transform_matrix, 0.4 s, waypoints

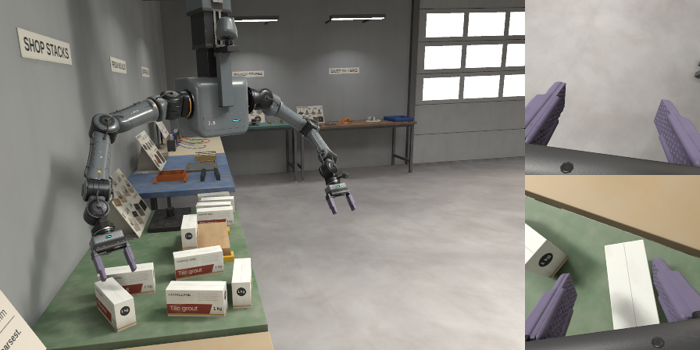R 530 -675 152, 65 4 -76, 7 -100 0, 80. L 490 367 109, 60 -12 -79, -20 -98 0, 94. Base. Camera 1699 -981 688, -79 58 -22, 60 80 -4
right matrix: 0.756 0.069 0.651 0.530 0.053 -0.998 0.044 -0.675 0.653 0.001 -0.758 0.152; gripper: 0.080
left matrix: 0.773 -0.195 0.603 0.490 -0.154 -0.981 -0.121 0.367 0.615 0.001 -0.788 0.109; gripper: 0.094
base: 0.000 0.000 0.000

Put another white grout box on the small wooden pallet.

right matrix: 0.754 0.064 0.654 0.523 0.047 -0.998 0.044 -0.692 0.656 -0.002 -0.755 0.129
left matrix: 0.773 -0.195 0.604 0.491 -0.154 -0.981 -0.121 0.367 0.616 0.000 -0.788 0.110
